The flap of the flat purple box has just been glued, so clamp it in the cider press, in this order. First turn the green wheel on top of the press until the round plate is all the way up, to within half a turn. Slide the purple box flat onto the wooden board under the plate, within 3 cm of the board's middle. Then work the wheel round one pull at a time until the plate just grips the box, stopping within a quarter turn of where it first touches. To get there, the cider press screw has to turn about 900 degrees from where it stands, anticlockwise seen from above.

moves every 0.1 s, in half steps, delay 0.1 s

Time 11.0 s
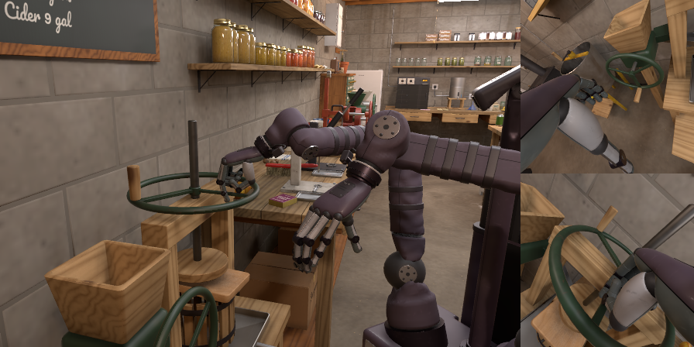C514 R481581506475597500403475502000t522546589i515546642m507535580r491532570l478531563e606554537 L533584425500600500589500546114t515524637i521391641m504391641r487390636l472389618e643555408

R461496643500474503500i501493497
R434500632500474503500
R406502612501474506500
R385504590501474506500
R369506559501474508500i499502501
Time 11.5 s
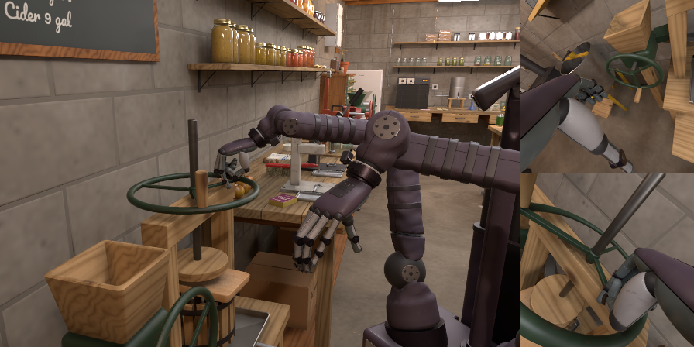C514 R476580530474597495404474486000t522546589i517534637m507535580r491532570l478531563e601556542 L533584425500600500589500546114t515524637i521391641m504391641r487390636l472389618e643555408

R364506530500474510500i499504502
R377506504498476509500i498506503
R402506489498480509500i498510505
R437506486i497512506
R467506490i497512506
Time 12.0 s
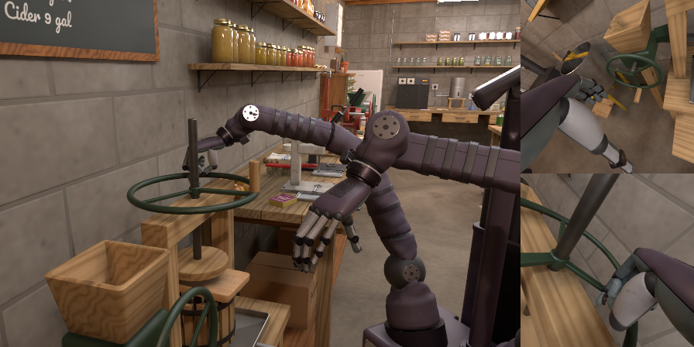C514 R449580539470595489411468469000t522546589i518531635m507535580r491532570l478531563e574561542 L533584425500600500589500546114t515524637i521391641m504391641r487390636l472389618e643555408

Ri497512505
Ri497513505
Ri497514505
Ri496515505
R495504496i496515505
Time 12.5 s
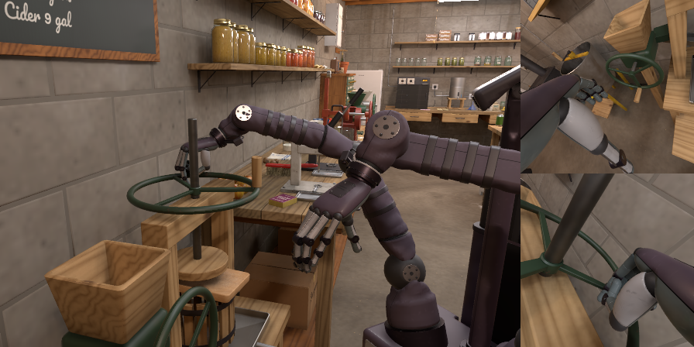C514 R445580538469594488412466467000t522546589i516539639m507535580r491532570l478531563e570563541 L533584425500600500589500546114t515524637i521391641m504391641r487390636l472389618e643555408

hold
hold
hold
R514484501501502498500i498508502
R532462508502506497500i498507502
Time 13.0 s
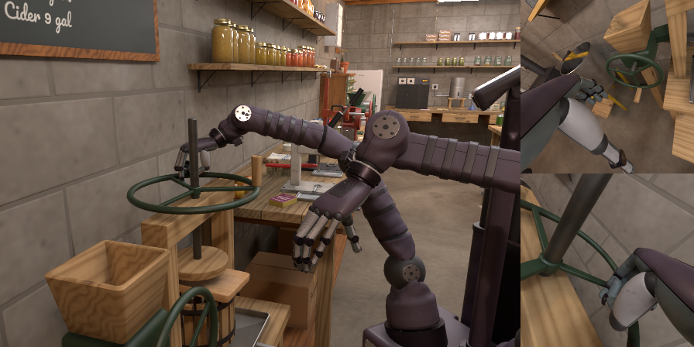C514 R445580538469594488412466467000t522546589i515546642m507535580r491532570l478531563e570563541 L533584425500600500589500546114t515524637i521391641m504391641r487390636l472389618e643555408

R551426510502508497500
R564402510501512498500i500499499
R582396499502516494500i501496499
R599406484502520491500i501495498
R608416463503522490500
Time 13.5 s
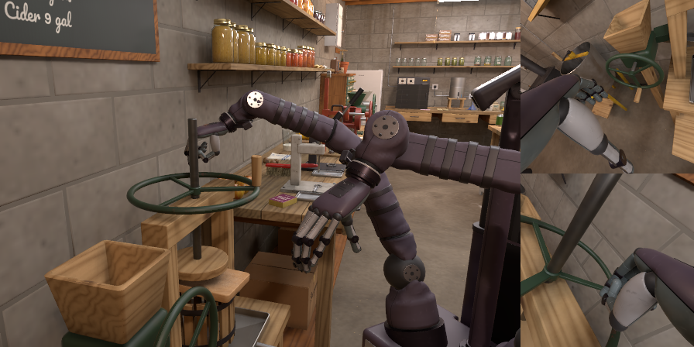C514 R453569540469595490410468471000t522546589i514550643m507535581r491532570l478531563e576560541 L533584425500600500589500546114t515524637i521391641m504391641r487390636l472389618e643555408

R610424444502524491500i500496499
R600438419502526491500i500497499
R585452399502526494500i500497499
R563470379501528496500
R539482367501528498500i500499500
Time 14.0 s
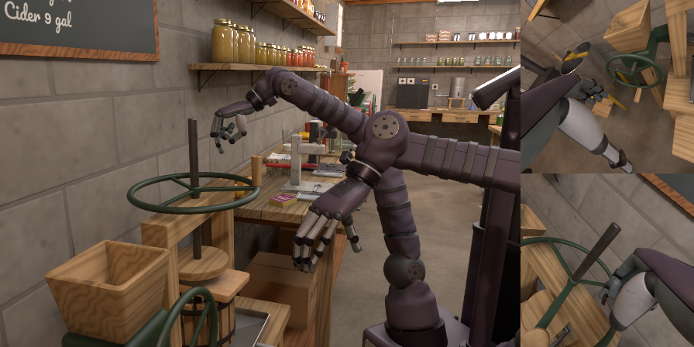C514 R475552527475597496404475488000t522546589i515544641m507535580r491532570l478531563e590557542 L533584425500600500589500546114t515524637i521391641m504391641r487390636l472389618e643555408

R505496361500530500500
R475504363500530503500
R446518375499530504500
R422528392499528507500
R402540415501528511500
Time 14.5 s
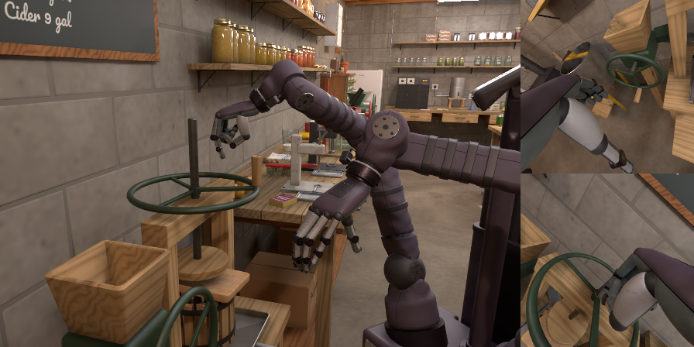C514 R475552501475597502404475508000t522546589i515543641m507535580r491532570l478531563e583557536 L533584425500600500589500546114t515524637i521391641m504391641r487390636l472389618e643555408

R388548439503526515500
R382552468504526521500e417534457
R380554497506526525500e430534470
R383558525507526523500e440532483
R395564542505524519500e449528490
